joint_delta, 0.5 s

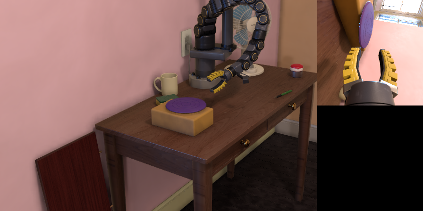R joints -52 20 -25 31 -53 16 -94, 344 167 132, 84 -47 -28, 24 -14 96, 39. Camera 2008 788 757, -82 -43 -37, -45 89 -5

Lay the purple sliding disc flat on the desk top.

R589533469479482532546498
